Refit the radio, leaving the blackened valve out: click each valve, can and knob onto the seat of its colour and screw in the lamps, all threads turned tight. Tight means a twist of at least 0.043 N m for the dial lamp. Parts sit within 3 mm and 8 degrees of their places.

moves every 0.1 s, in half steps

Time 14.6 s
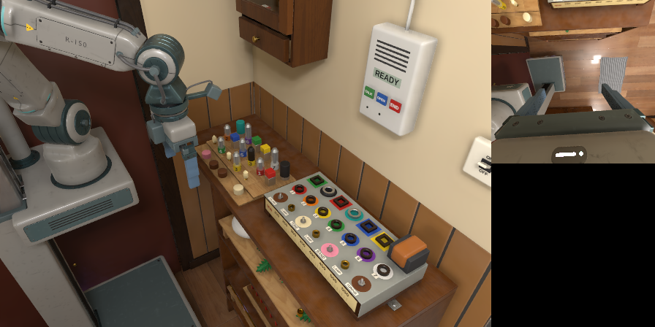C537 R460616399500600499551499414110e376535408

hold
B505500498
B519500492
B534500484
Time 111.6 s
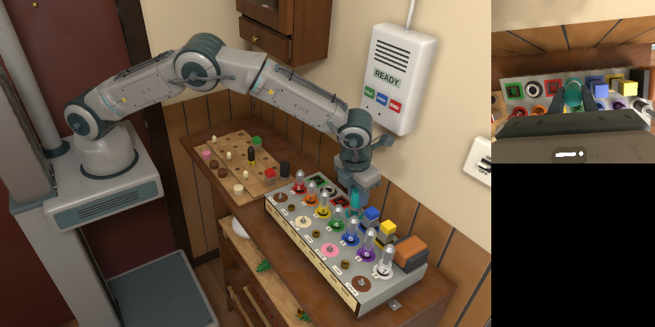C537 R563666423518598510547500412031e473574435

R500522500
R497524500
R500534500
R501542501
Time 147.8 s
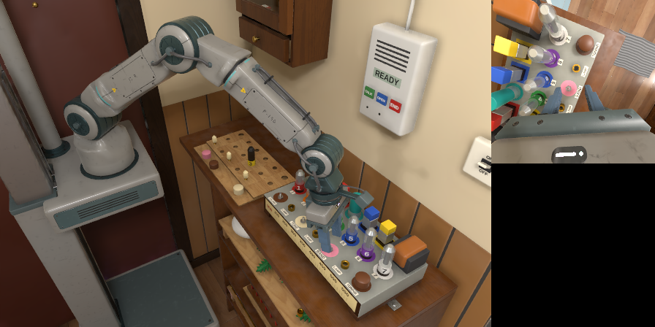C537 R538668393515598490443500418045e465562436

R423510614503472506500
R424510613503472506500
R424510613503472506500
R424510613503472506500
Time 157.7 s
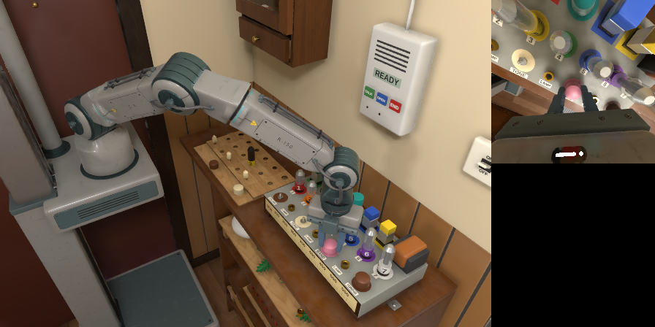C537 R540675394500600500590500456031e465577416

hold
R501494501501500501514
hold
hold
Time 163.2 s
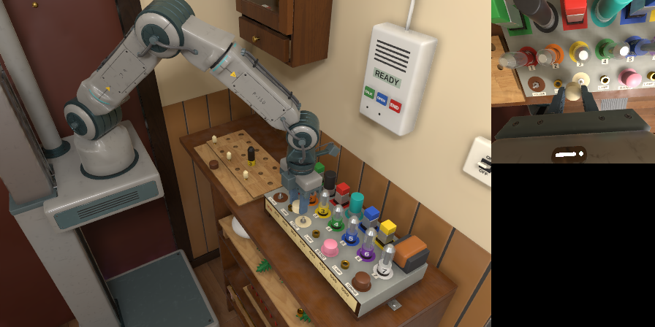C537 R525669421499600501547501412031e458555433

R516508482
R503504494
hold
hold
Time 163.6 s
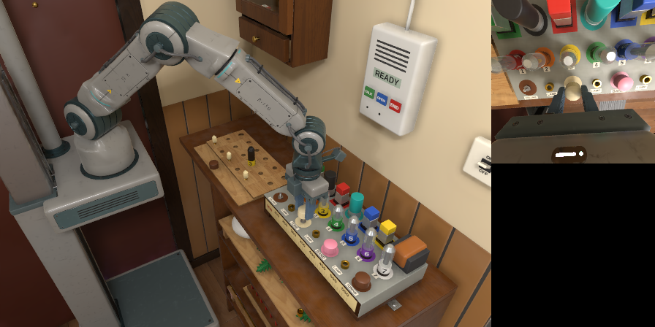C537 R528671417499600500548501412031e460558432

R500510500
R500522500
R500534500
R500536500
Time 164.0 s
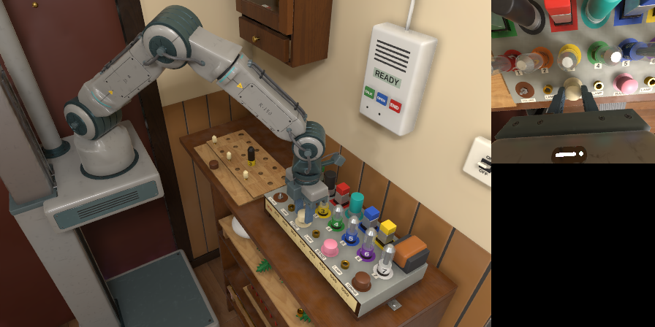C537 R528675417499600500548501412031e461560431

R500532500
R500532500
R500534500
hold
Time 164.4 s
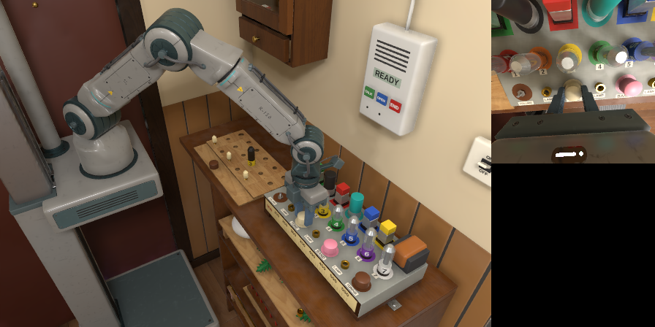C537 R528677417500600500548500412032e462561431

hold
R500528500
R500526500
R500518500
R500510500
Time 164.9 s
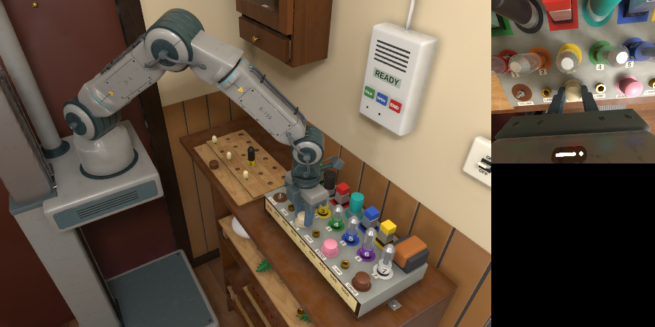C537 R528677417500600500548500412031e462561431

R500502500
R500496500
R500494500
hold
hold
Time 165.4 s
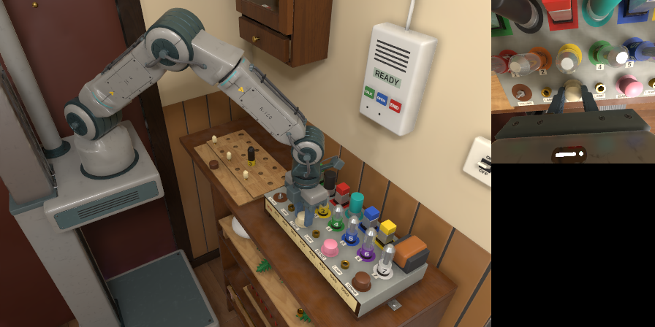C537 R528677417500600500548500412031e462560431

R500494500499500501514
hold
hold
hold
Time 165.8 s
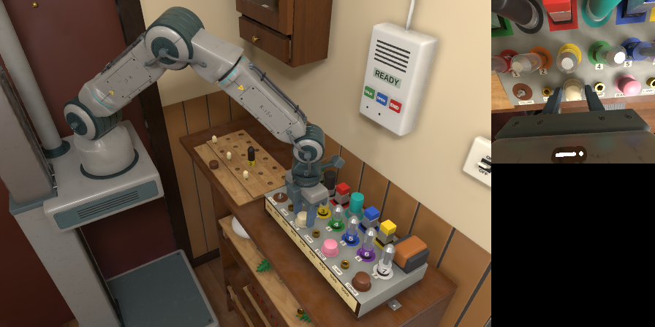C537 R528676417499600500548500412045e462560432

R499490501
R499470501
R488450514
R470438538
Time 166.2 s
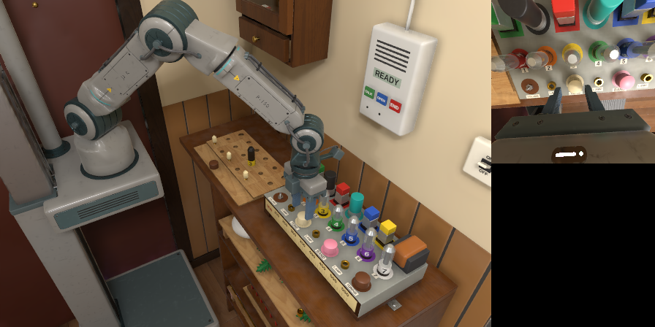C537 R526668419499600500547500412045e459556433

R449448566
R432470586
R425494596
R423510600
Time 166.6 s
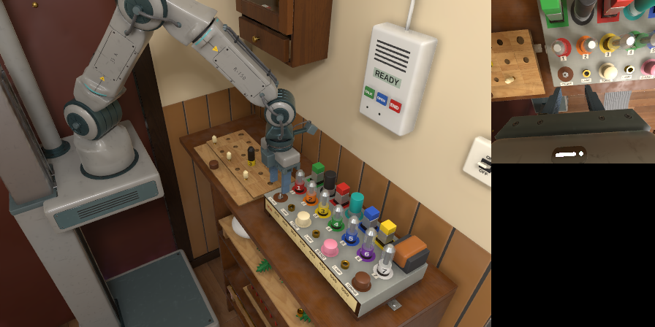C537 R511663438500600499548500412045e449544443

R420518600
R422522598
R422524598
R423524600
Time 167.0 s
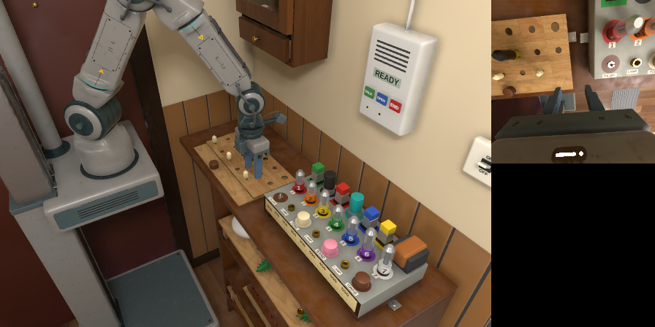C537 R494668459499600499547499412045e444537454

R425524598
R425526598
R423528597
R423530597
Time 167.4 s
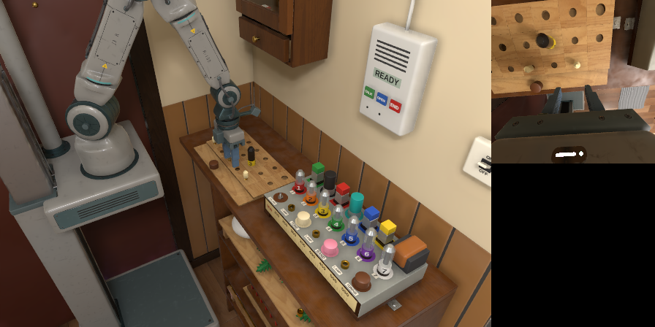C537 R478674480499600499548499412045e441535467

R425534596
R428542593
R443544577503500500500
R462542548
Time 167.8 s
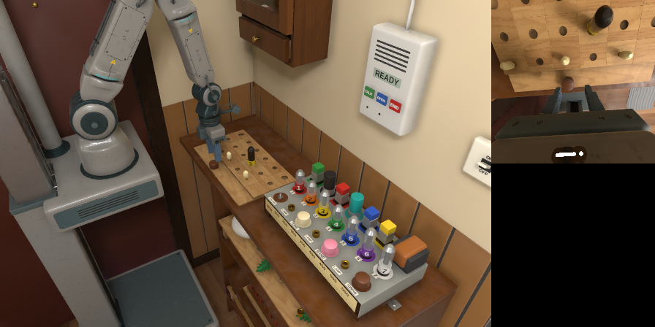C537 R464682498500600499548500412045e442538483

R482532522
hold
hold
hold
